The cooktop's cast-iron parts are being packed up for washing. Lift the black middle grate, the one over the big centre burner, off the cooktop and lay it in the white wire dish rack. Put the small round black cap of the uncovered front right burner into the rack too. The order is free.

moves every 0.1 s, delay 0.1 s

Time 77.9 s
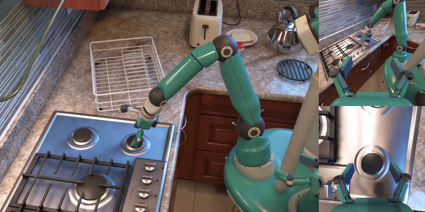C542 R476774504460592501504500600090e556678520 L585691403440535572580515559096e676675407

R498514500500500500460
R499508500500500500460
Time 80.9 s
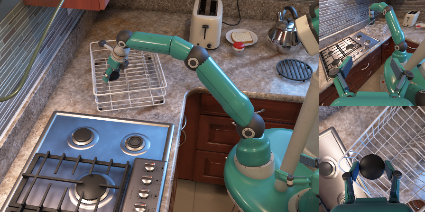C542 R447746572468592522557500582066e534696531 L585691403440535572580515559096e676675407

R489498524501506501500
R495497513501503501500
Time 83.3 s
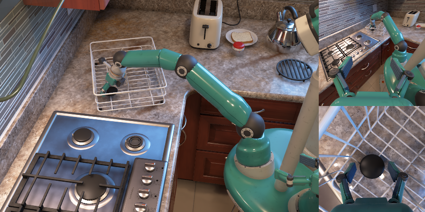C542 R443774580469591526563500577082e526709537 L585691403440535572580515559096e676675407

R500460500
R501454499
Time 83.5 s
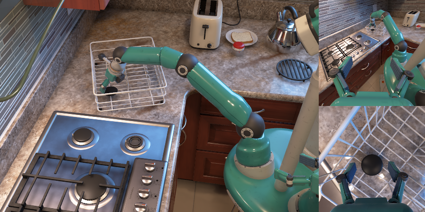C542 R443768580469591526563500577082e527709536 L585691403440535572580515559096e676675407

R501448499
R501447496500499500460
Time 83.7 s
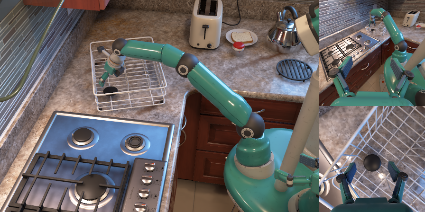C542 R443758580468591526563500577082e527708536 L585691403440535572580515559096e676675407

R500456482500498500460
R497468467500496500460
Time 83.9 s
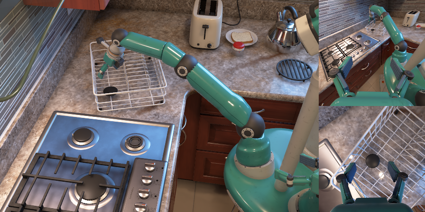C542 R443745577468591525562500578075e526708533 L585691403440535572580515559096e676675407

R494486455500495500460
R493502449500494499460
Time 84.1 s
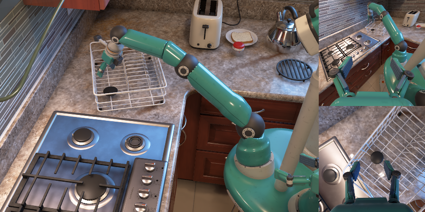C542 R442741570467591524560500580057e526706532 L585691403440535572580515559096e676675407

R493510447500494500472
R492510447500494500500
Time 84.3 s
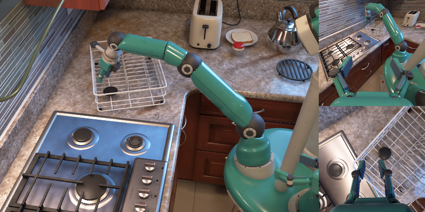C542 R440743559466591523556500583028e528701527 L585691403440535572580515559096e676675407

R493510446499493500500
R493510446499493501500
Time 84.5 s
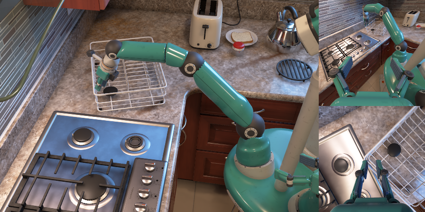C542 R438746544465591521551500586022e530697522 L585691403440535572580515559096e676675407

R493510447500494501500
R492510447500494500500
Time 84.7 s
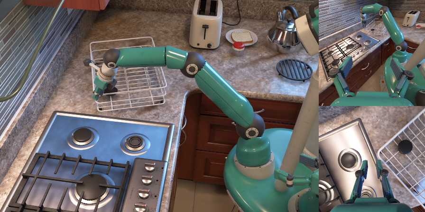C542 R437748533463591520547500588022e530695518 L585691403440535572580515559096e676675407

R492510446500493500500
R492510447500493501500
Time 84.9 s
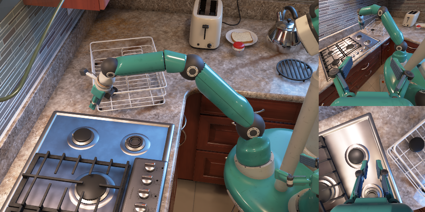C542 R435750524463591518544500590022e529695516 L585691403440535572580515559096e676675407

R493510447499494501500
R493510447499494501500
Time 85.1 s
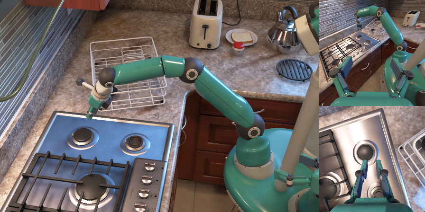C542 R433752512461591517539500592022e528696512 L585691403440535572580515559096e676675407

R493510446500494501500
R493510446500493501500
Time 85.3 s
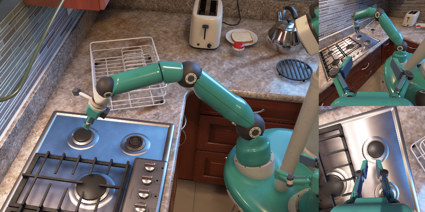C542 R432755501460591515535501594022e526697508 L585691403440535572580515559096e676675407

R492510447500493501500
R492510447500494501500
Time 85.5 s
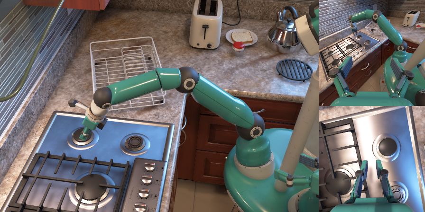C542 R430757489459590513530500595022e524699502 L585691403440535572580515559096e676675407

R493510447500494501500
R493510447500494501500
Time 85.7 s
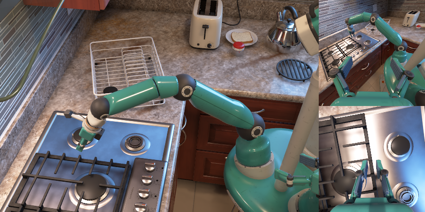C542 R428760474458590511525500597022e520704493 L585691403440535572580515559096e676675407

R493509448500494501500
R493509451500494501500
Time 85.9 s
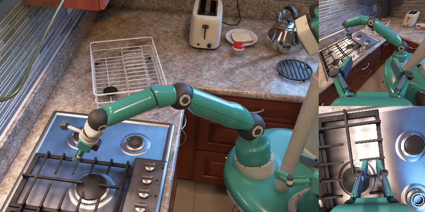C542 R426763463457590509521500598022e517709486 L585691403440535572580515559096e676675407

R494507461500495501500
R496505473500496501500
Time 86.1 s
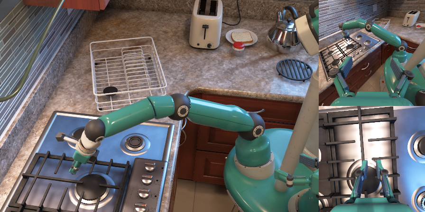C542 R425764456456590508518500598022e516712482 L585691403440535572580515559096e676675407

R498501487500498501500
hold
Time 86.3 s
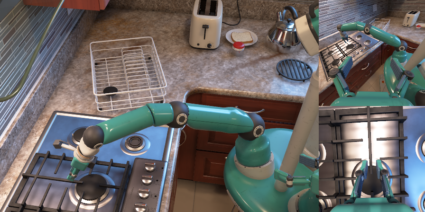C542 R424765450456589507515500599022e515718477 L585691403440535572580515559096e676675407

hold
hold
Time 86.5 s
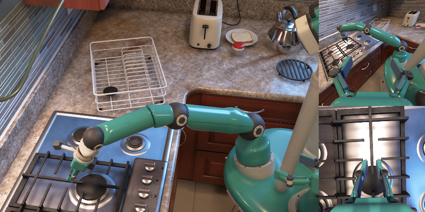C542 R424765450455589507516500599022e515718477 L585691403440535572580515559096e676675407

R499508501
R498517501
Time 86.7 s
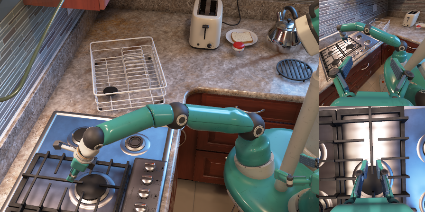C542 R424766451455589507516500599022e515718477 L585691403440535572580515559096e676675407

R497520500
R498518500500499500500
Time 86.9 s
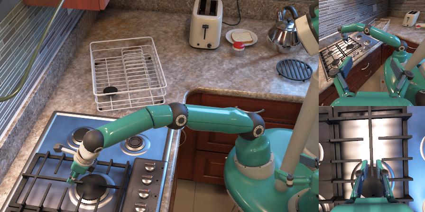C542 R423771451455589507516500599022e514719477 L585691403440535572580515559096e676675407

R499517501
R499513501500500501478
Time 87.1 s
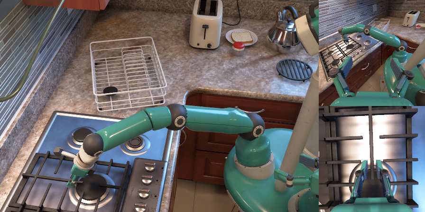C542 R423775451455589507515500599022e514720478 L585691403440535572580515559096e676675407

R500508500
R500502500500500500500
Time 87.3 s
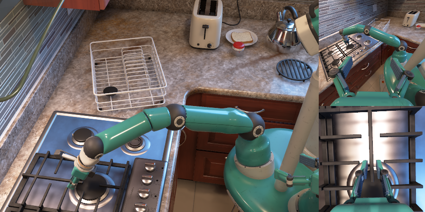C542 R423777451455589507515500599022e513720478 L585691403440535572580515559096e676675407

hold
hold
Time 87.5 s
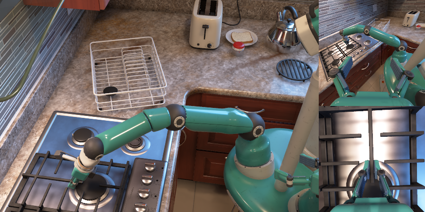C542 R423778451455589507515500599009e513721478 L585691403440535572580515559096e676675407

R501497500
R501496500
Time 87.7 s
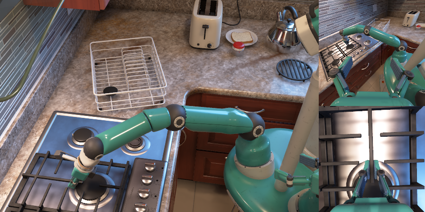C542 R423778451455589507515500599008e513720478 L585691403440535572580515559096e676675407

R501493500
R501490500
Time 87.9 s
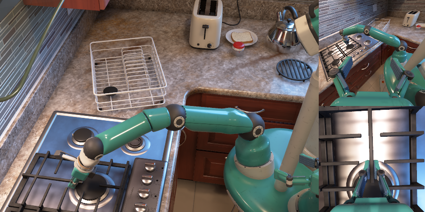C542 R423778451456589507515500599008e513720478 L585691403440535572580515559096e676675407

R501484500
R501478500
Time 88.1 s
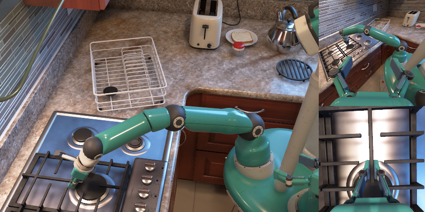C542 R423777451457590507515499599008e513721478 L585691403440535572580515559096e676675407

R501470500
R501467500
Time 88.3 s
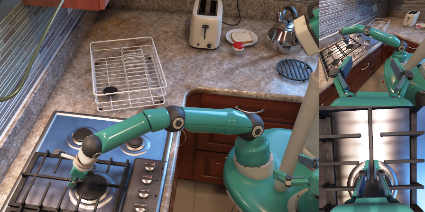C542 R422771451455589507515500599010e514720477 L585691403440535572580515558096e676675407

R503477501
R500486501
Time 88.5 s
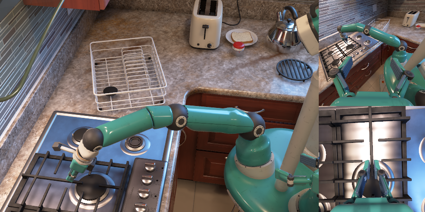C542 R423765451455589507515500599006e514719476 L586691403440535572580516559096e676675407

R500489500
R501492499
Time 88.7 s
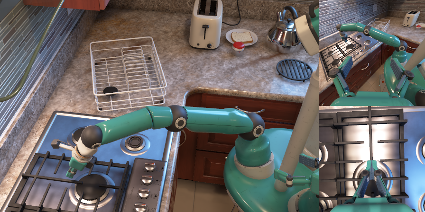C542 R423763451455589507515500599000e514720476 L585691403440535572580515559096e676675407

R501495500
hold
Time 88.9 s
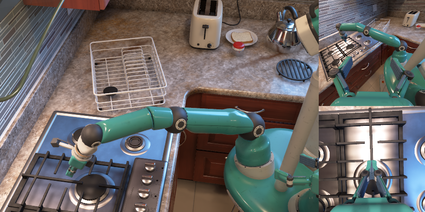C542 R423762451455589507515500599000e514721475 L585691403440535572580515559096e676675407

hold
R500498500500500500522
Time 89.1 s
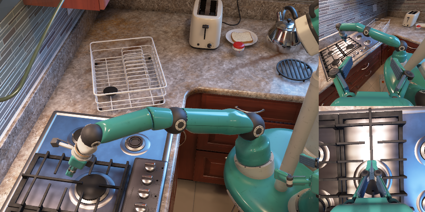C542 R423762451455589507515500599000e514721475 L585691403440535572580515559096e676675407

R501498500
hold
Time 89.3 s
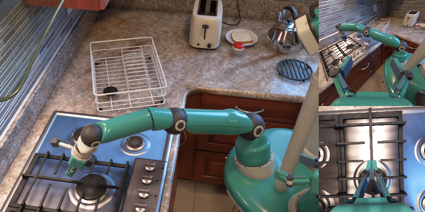C542 R423762450455589507515500599005e514721475 L585691403440535572580515559096e676675407

hold
hold
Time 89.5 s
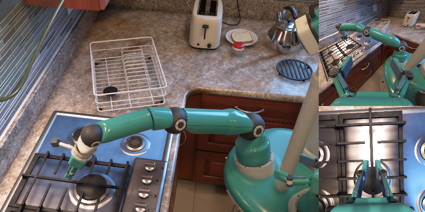C542 R423762451455589507515500599022e514721475 L585691403440535572580515559096e676675407

hold
R500505500
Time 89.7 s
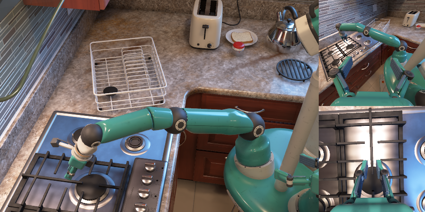C542 R423762450455589507515500599022e514721475 L585691403440535572580515559096e676675407

R500517500
R500525500
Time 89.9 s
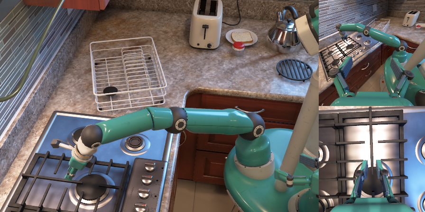C542 R423764450455589507515500599022e514721475 L585691403440535572580515559096e676675407

R500526500
R500522501
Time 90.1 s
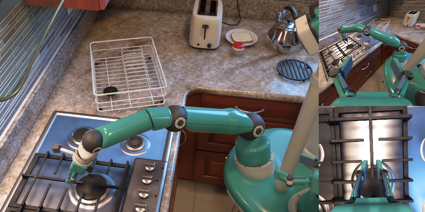C542 R423772450455589507515500599022e514720477 L585691403440535572580515559096e676675407

R500519501
R499513501
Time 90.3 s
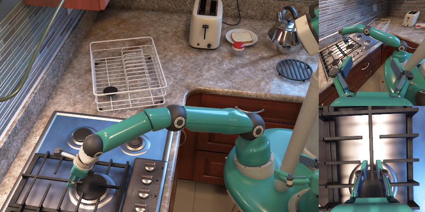C542 R423775450455589507515500599022e514720477 L585691403440535572580515559096e676675407

hold
hold
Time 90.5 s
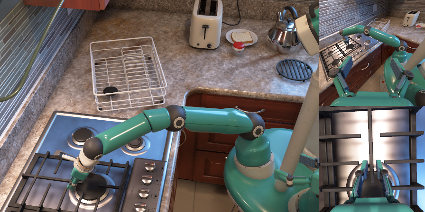C542 R422778451455589507515500599022e513721478 L585691403440535572580515559096e676675407

R501498500500500500478
hold
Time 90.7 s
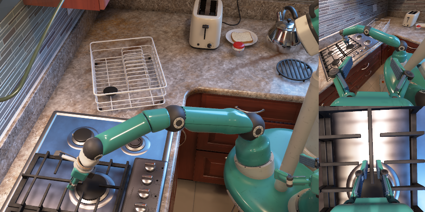C542 R422778451455589507515500599022e513721478 L585691403440535572580515559096e676675407

hold
hold
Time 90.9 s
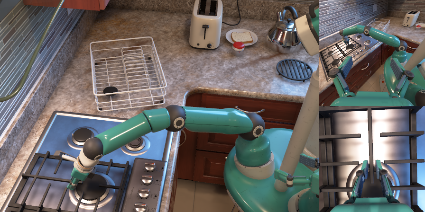C542 R422778451455589507515500599014e513721478 L585691403440535572580515559096e676675407

hold
hold
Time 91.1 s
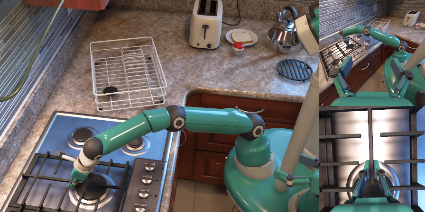C542 R422778450455589507515500599008e513721478 L585691403440535572580515559096e676675407

hold
R501497500
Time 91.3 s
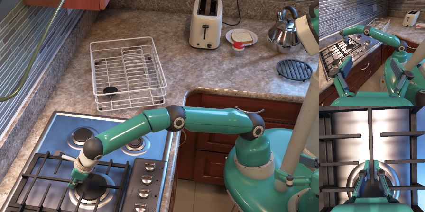C542 R422778450455589507515500599008e513721478 L585691403440535572580515559096e676675407

R501496500
R501493500
R501490500
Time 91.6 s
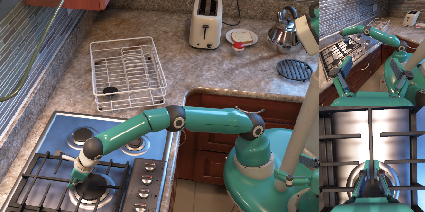C542 R422778450455589507515500599008e513721478 L585691403440535572580515559096e676675407

R501484500
R501478500
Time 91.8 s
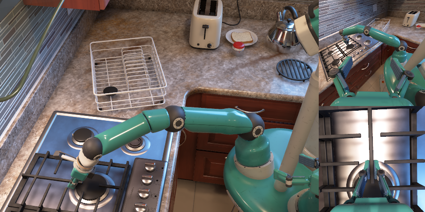C542 R422778450456590507515499599008e513721478 L585691403440535572580515559096e676675407

R501470500
R501467500
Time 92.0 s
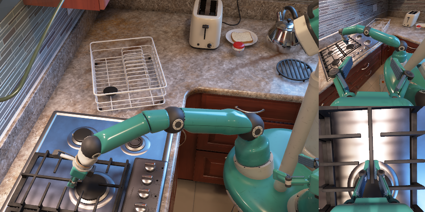C542 R422775450457590507515499599008e513722477 L584691403440535572580515559096e676675407

R502462500
R502466501
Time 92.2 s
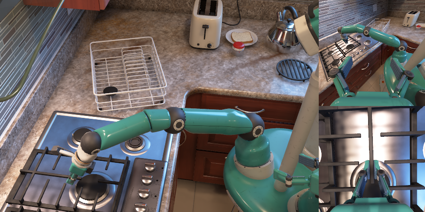C542 R422770450457590507515499599008e513722476 L585691403440535572580515558096e676675407

R501473501
R501483500500500502500
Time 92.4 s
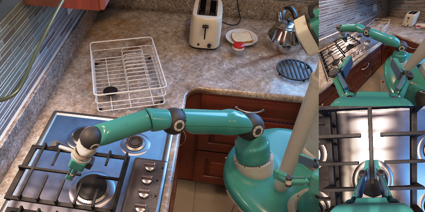C542 R422765451457590507515500599008e514722475 L585691403440535572580515559096e676675407

R501487500
hold
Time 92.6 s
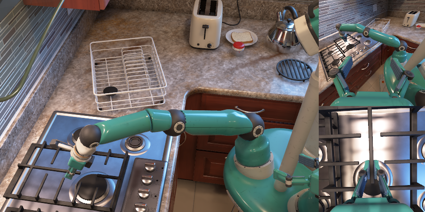C542 R422763450456590507515500599008e514723474 L585691403440535572580515559096e676675407

hold
hold
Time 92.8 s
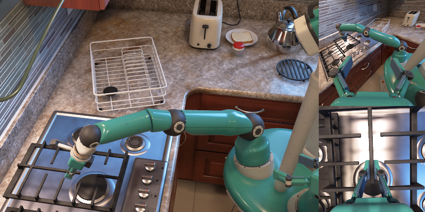C542 R422763450456590507515500599008e514723474 L585691403440535572580515559096e676675407

R502491500500500502500
hold
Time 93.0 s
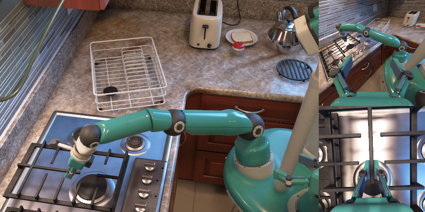C542 R422763451456590507515500599008e514723474 L585691403440535572580515559096e676675407

R504488505500501501500
R507484513500503501500
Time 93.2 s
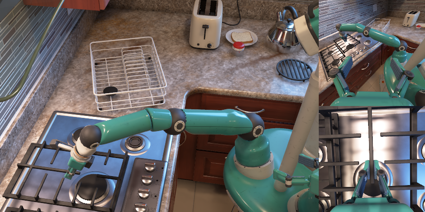C542 R422763450456589507515500599008e514722475 L585691403440535572580515559096e676675407

R509481524500506501500
R512477533499507501500
